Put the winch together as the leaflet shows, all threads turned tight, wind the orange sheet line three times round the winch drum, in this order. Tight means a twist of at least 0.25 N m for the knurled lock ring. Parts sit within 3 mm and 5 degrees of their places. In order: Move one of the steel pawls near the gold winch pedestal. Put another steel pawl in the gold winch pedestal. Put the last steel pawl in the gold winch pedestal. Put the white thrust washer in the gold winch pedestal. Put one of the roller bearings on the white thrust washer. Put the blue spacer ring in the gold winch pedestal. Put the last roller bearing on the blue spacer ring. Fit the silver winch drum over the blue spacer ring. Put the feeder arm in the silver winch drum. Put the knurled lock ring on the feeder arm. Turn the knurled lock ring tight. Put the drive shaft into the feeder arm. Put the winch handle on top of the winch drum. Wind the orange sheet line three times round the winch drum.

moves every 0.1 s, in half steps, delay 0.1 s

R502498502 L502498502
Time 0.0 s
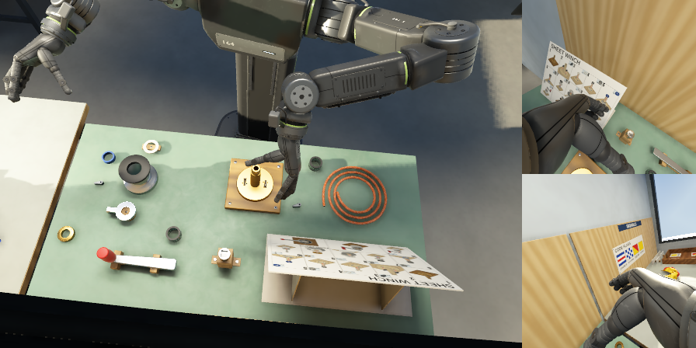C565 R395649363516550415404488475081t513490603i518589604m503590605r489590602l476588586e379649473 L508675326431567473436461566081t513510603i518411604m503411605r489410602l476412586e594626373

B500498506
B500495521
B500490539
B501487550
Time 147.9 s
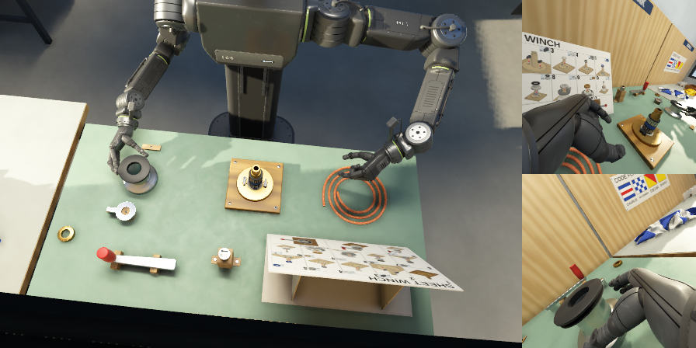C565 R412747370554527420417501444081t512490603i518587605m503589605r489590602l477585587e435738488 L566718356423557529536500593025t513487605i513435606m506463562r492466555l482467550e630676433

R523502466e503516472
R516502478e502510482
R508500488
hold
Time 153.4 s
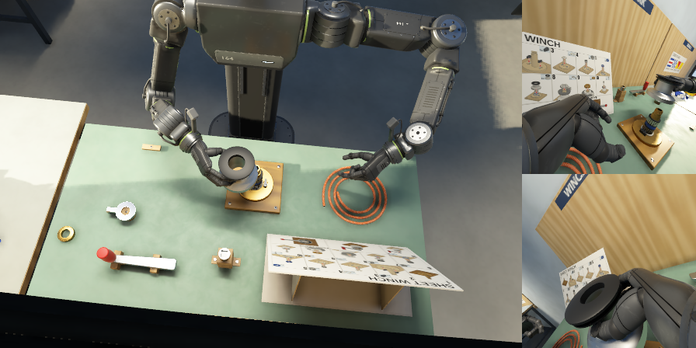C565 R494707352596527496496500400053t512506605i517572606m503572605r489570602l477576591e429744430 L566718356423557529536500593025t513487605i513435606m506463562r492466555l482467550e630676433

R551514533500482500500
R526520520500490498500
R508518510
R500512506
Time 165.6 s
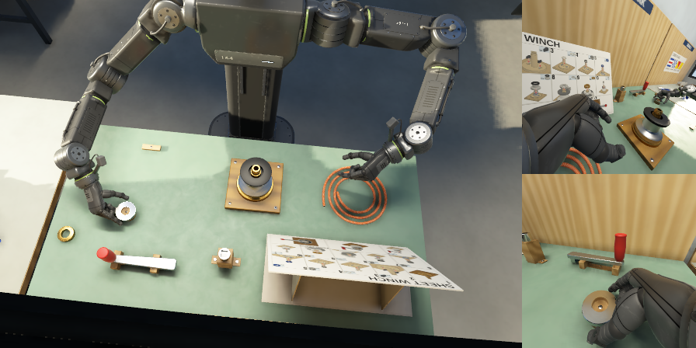C565 R407752336564577492488499401043t513503604i513581606m505537563r491533556l482533551e392722436 L565718356423557529536500593025t513487605i513435606m506463562r492466555l482467550e630676433

Rt500512500
Rt500501500i500499500l500500499
Rt500505500i500491502m500500498r500501499l500500498
Rt501510499i500484502m500500497r500500497l501500498
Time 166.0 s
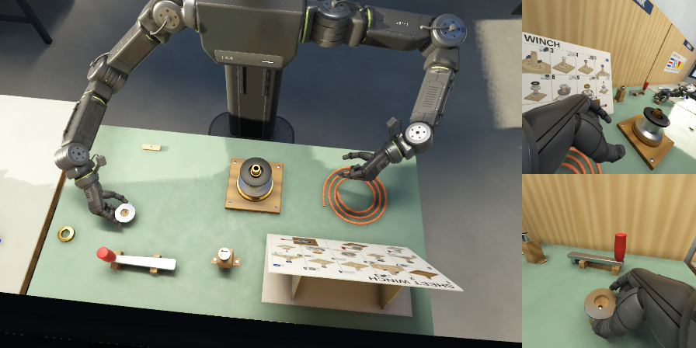C565 R407752336564577492488499401034t513511604i513579607m505537562r491534555l482533550e392722436 L565718356423557529536500593025t513487605i513435606m506463562r492466555l482467550e630676433

Rt501515498i500483501l501500498
Rm500500497r500500498l501500498
Rt501515498i501486500r500500498l501500498
Ri501486499m500500497r500500498l500500498
Rt501515497i501485499r500500498l500500498
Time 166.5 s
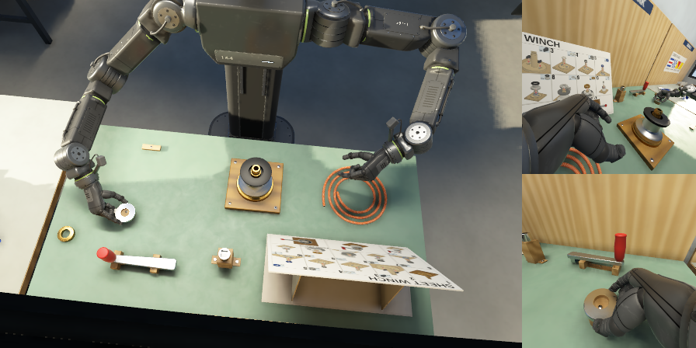C565 R407752336564577492488499401030t512513605i512575607m505537558r492533552l482533547e392722436 L565718356423557529536500593025t513487605i513435606m506463562r492466555l482467550e630676433

Rt501516497i501484499m500500497r500500498l500500498
hold
Rt501516497m500500498r500501498l500501498
hold
Rm500501498r500501498
hold
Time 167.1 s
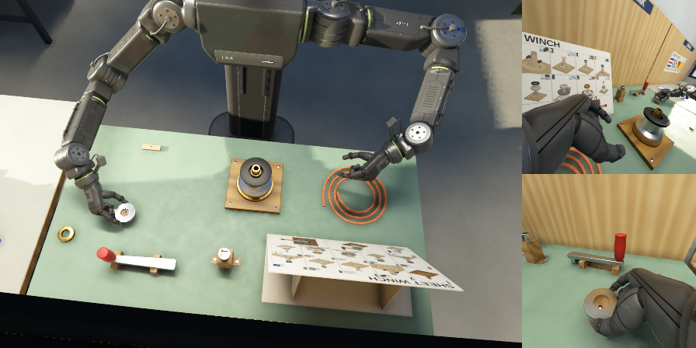C565 R407752336564577492488500401030t512514604i512576606m505537554r492534548l482534544e392722436 L565718356423557529536500593025t513487605i513435606m506463562r492466555l482467550e630676433

R500492502
R500480502
R500460502
R502438502
R514416506
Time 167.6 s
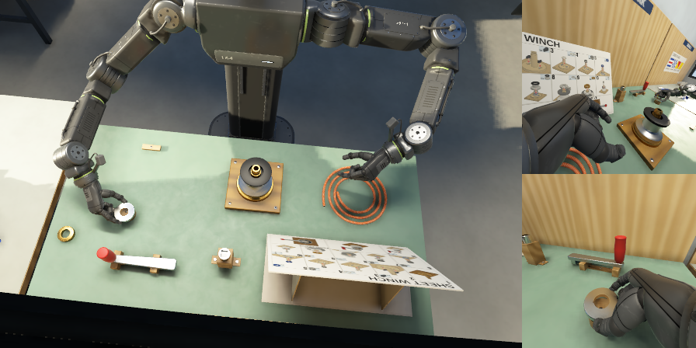C565 R407748336564577492488499401030t512514604i512576606m505538553r492534548l482534543e391720436 L565718356423557529536500593025t513487605i513435606m506463562r492466555l482467550e630676433

R532396509
R550382515
R562374517
R566372519500498500500
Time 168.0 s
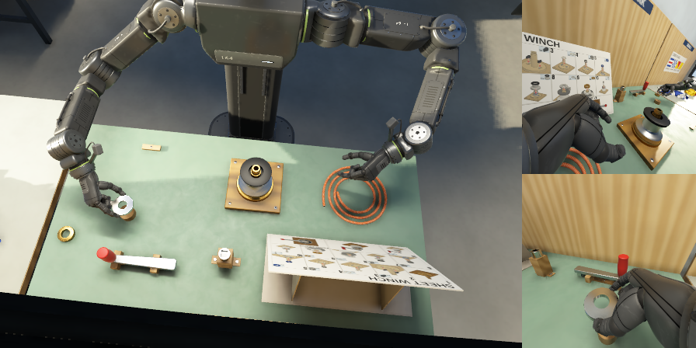C565 R412732337563577492488499401030t512514604i512576606m505538553r492534548l482534543e386715437 L565718356423557529536500593025t513487605i513435606m506463562r492466555l482467550e630676433

R566372519
R572374521
R578380521500498498500e479448466
R590392524e483448462
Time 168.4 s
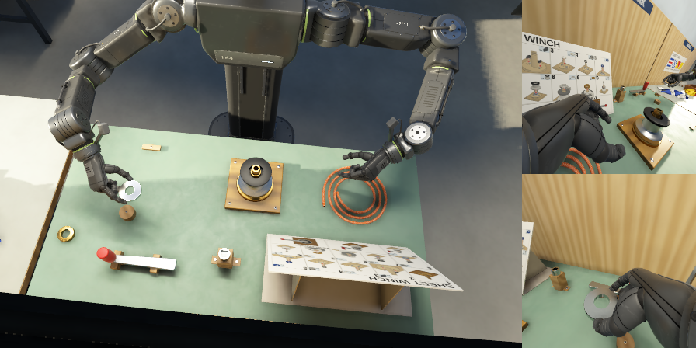C565 R424711340563577492488499401030t512514604i512576606m505538553r492534548l482534543e383708432 L565718356423557529536500593025t513487605i513435606m506463562r492466555l482467550e630676433

R603406528500496498500e485444460
R615424532e493452456
R627446534e501460450
R633466534500496498500e511468442
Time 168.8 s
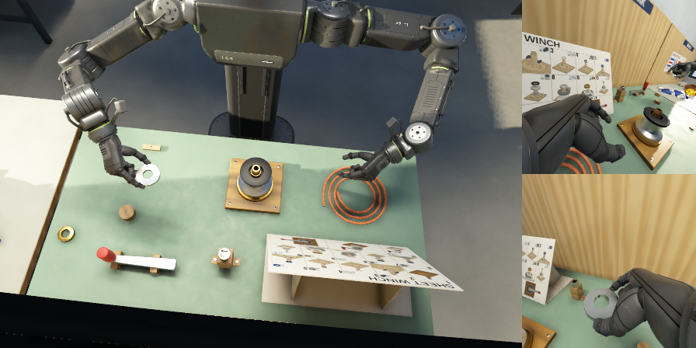C565 R441696344563577493490500401030t512514604i512576606m505538553r492534548l482534543e382700426 L565718356423557529536500593025t513487605i513435606m506463562r492466555l482467550e630676433

R639484533e519478436
R639502533500496498500e523476434
R639516535498496500500e533486429
R635532535498496500500e539492429
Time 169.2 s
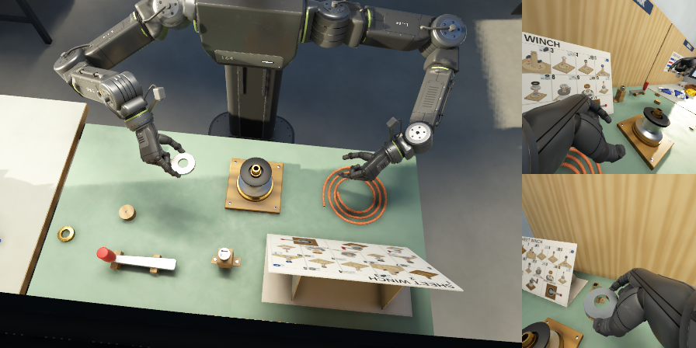C565 R463694349564577494491500400030t512514604i512576606m505538553r492534548l482534543e385696415 L566718356423557529536500593025t513487605i513435606m506463562r492466555l482467550e630676433

R633546536e549502427
R625562532500496498500e555514433
R617576530500496498500e565534441
R609586528
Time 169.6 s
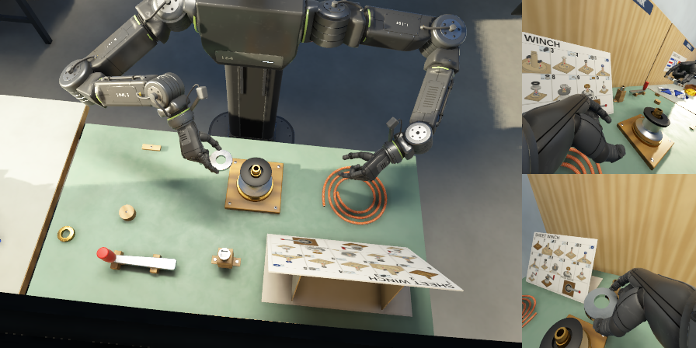C565 R485702354564577495493500400030t512514604i512576606m505538553r492534548l482534543e393698404 L566718356423557529536500593025t513487605i513435606m506463562r492466555l482467550e630676433

R599592528500496500500
R578586523
R550570515
R524550510
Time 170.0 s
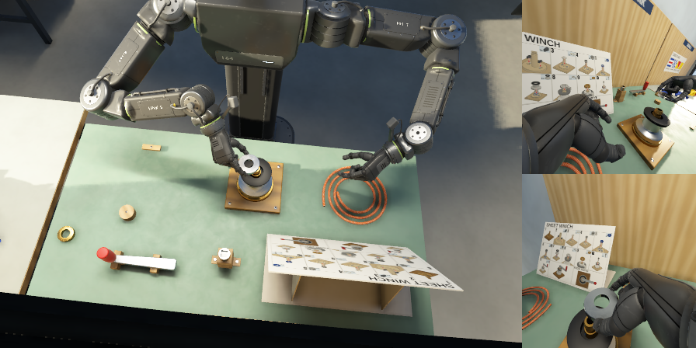C565 R500716357564577496495500400030t512514604i512576606m505538553r492534548l482534543e404708399 L566718356423557529536500593025t513487605i513435606m506463562r492466555l482467550e630676433

R508530506
R502518504
Rt500516497i502483500r500501499l500501499
hold
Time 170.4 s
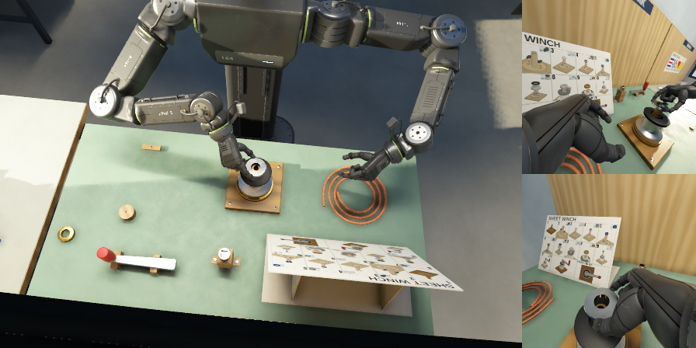C565 R502722358564577496495500400030t512514604i512576606m505538553r492534548l482534543e405711401 L566718356423557529536500593025t513487605i513435606m506463562r492466555l482467550e630676433

hold
hold
hold
hold
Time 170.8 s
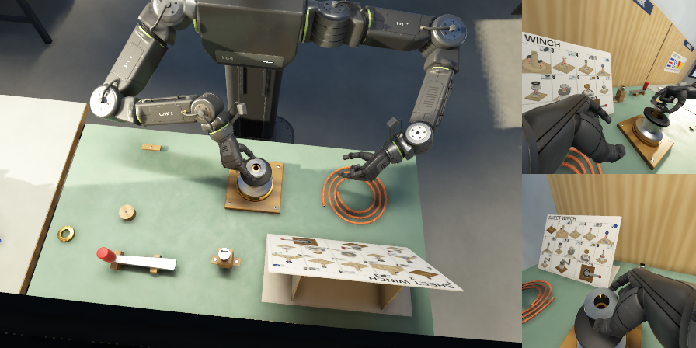C565 R502722358564577496495500400030t511514604i514576606m505538553r492535547l482535542e405711401 L566718356423557529536500593025t513487605i513435606m506463562r492466555l482467550e630676433

R496498502
hold
Rt503516497r500501500
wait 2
R498498504502496502500
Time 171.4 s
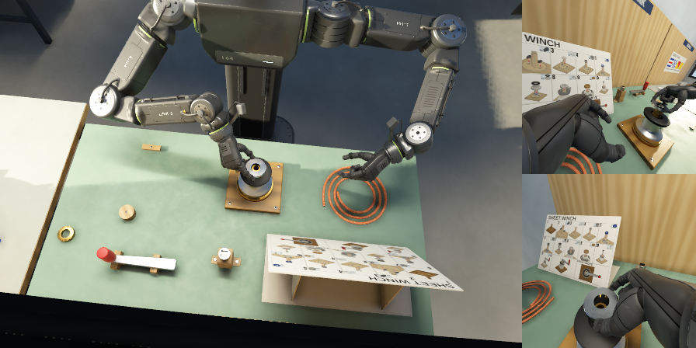C565 R502722358564577496495500400030t512514604i514576606m505538553r492536547l482535542e405711401 L566718356423557529536500593025t513487605i513435606m506463562r492466555l482467550e630676433

R500500506504494504500
R500502506506492506500
R500504506506492506500
R500508506
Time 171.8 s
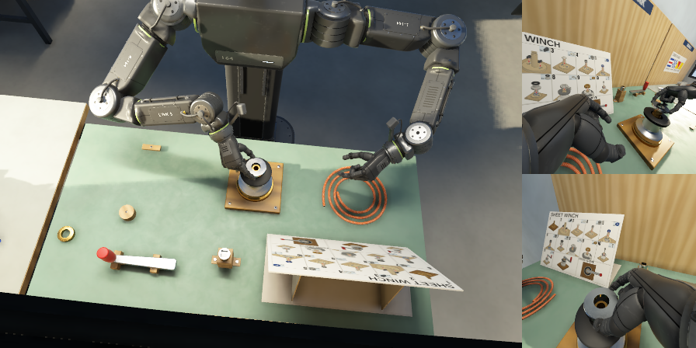C565 R502723359562579501499502400030t512514604i514576606m505538553r492536547l482535542e405709400 L566718356423557529536500593025t513487605i513435606m506463562r492466555l482467550e630676433

R498514504502496502500
R498520504
R498522502
R498524502
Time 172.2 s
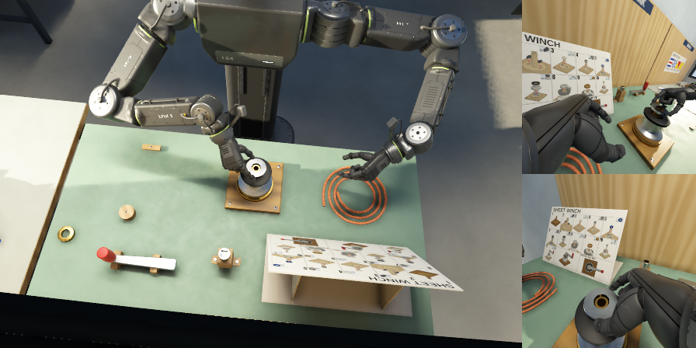C565 R502726359561579503500503400030t512514604i514576606m505538553r492536547l482535542e404710401 L566718356423557529536500593025t513487605i513435606m506463562r492466555l482467550e630676433

R498522502t503516497i500483499
hold
R498506502
hold
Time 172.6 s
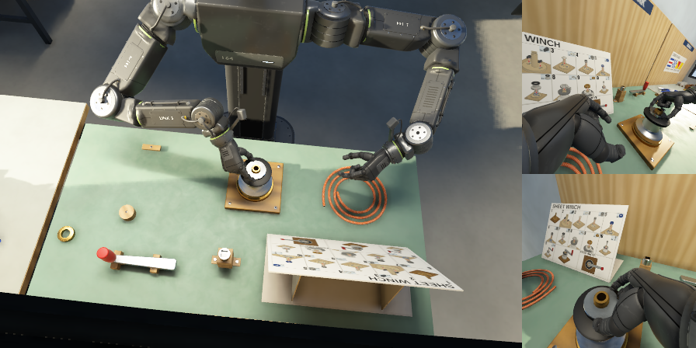C565 R502729359561579503500503400030t514514604i513576606m505538553r492536547l482535542e404712402 L566718356423557529536500593025t513487605i513435606m506463562r492466555l482467550e630676433

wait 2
Rt501512498i500487500
Rt500504499i500496500
Rt500499500i500501500
Rt500499500i500501500
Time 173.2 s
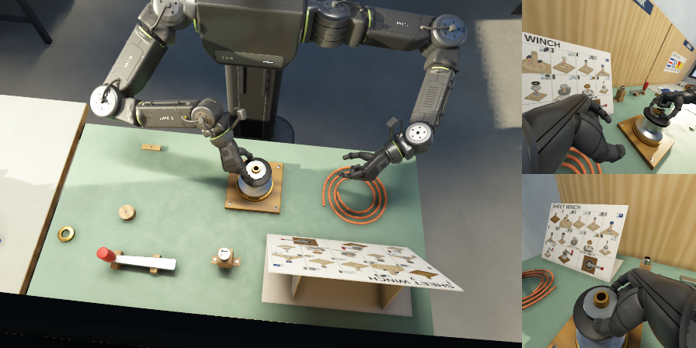C565 R502729359561579503500503400032t513512604i513576606m505538553r492536547l482535542e404712402 L566718356423557529536500593025t513487605i513435606m506463562r492466555l482467550e630676433

Rt500499500i500502500
Rt500498500i500502500
Rt500493500i500506500m500500501r500499501l500500501
Rt500488500i500509499m500499505r500499504
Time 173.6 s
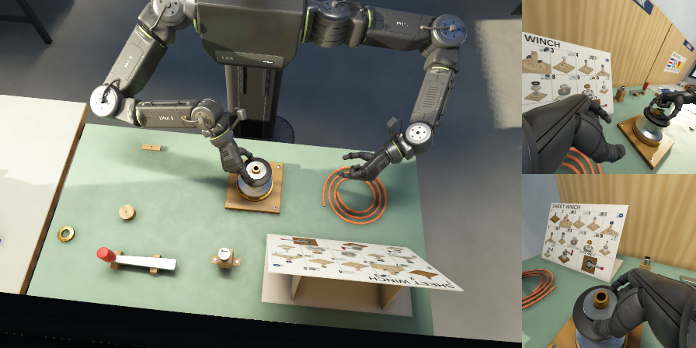C565 R502729359561579503500503400037t513510604i513580606m505538553r492536547l482535543e404712402 L566718356423557529536500593025t513487605i513435606m506463562r492466555l482467550e630676433

Rt500489500i500508498m500498506r500499503l500499503
Ri500502500m500499506r500499506l501498505
Ri500498501m500500505l500499504
Ri499497500r500499504l500500502
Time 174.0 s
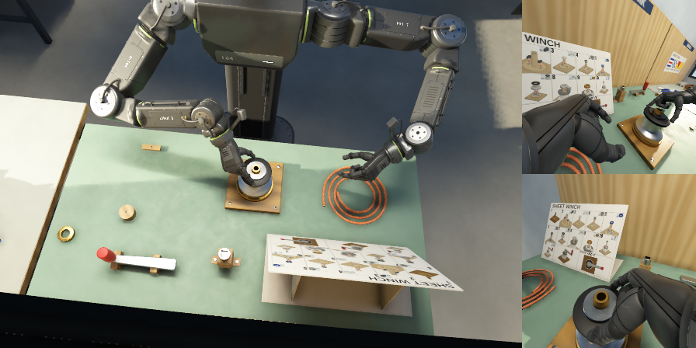C565 R502729359561579503500503400049t513499604i513585605m505536560r492534553l482533547e404712402 L566718356423557529536500593025t513487605i513435606m506463562r492466555l482467550e630676433

Rt499500500i499496500l500500501
Ri499496500m500500501l501499502
R498498502i500501499
R490492502i500503498
